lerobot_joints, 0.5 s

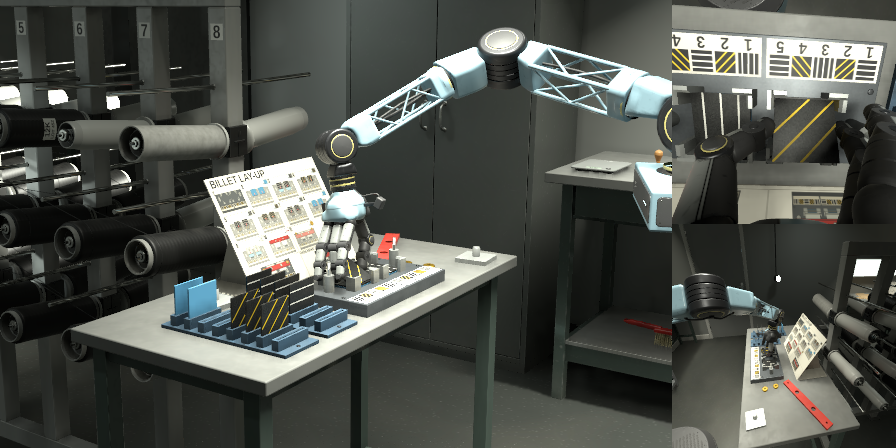R joints 36 75 59 81 -56 69 -36, 789 -16 918, -18 9 -98, 39 92 1, 79, tips 0 -23 175, 30 107 170, 0 78 180, -30 107 170. Torso joints 629. Base. Camera 391 2115 1509, 20 -95 -22, -98 -20 0
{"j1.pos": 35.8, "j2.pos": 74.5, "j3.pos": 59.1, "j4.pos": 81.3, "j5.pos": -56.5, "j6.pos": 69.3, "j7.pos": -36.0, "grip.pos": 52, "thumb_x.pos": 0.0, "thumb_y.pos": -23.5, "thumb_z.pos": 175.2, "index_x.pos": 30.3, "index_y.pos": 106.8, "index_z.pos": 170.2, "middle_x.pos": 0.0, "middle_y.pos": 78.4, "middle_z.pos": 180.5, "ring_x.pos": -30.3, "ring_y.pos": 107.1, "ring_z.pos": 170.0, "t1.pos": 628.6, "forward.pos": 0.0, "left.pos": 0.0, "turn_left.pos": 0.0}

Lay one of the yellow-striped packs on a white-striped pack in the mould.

{"j1.pos": 35.4, "j2.pos": 75.2, "j3.pos": 58.5, "j4.pos": 80.7, "j5.pos": -56.8, "j6.pos": 68.7, "j7.pos": -36.4, "grip.pos": 42, "thumb_x.pos": 0.0, "thumb_y.pos": -10.9, "thumb_z.pos": 170.6, "index_x.pos": 30.3, "index_y.pos": 107.9, "index_z.pos": 169.5, "middle_x.pos": 0.0, "middle_y.pos": 59.8, "middle_z.pos": 183.9, "ring_x.pos": -30.3, "ring_y.pos": 107.9, "ring_z.pos": 169.5, "t1.pos": 628.6, "forward.pos": 0.0, "left.pos": 0.0, "turn_left.pos": 0.0}
